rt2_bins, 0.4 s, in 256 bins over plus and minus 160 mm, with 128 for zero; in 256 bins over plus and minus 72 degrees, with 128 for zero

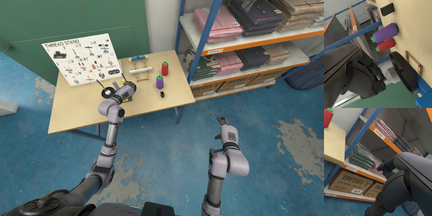R 408 -290 119, 42 -6 -90, 90 -5 43, 96, tips 15 -12 123, 26 105 124, 5 106 125, -11 40 66, -27 38 59. L 598 297 153, 89 37 -26, -38 92 1, 3, tips 16 -37 124, 21 -56 126, 5 -54 125, -12 -43 55, -28 -40 51. Base. Head 9 67. Camera 218 9 739, 39 6 -92, 16 -99 0

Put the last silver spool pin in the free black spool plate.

0 128 128 128 128 128 128 0 128 128 128 128 128 128 128 128 128 128 128 128 128 128 128 128 128 124 129 129 128 255 127 128 127 128 128 127 128 128 128 128 128 128 128 128 128 128 128 128 128 128
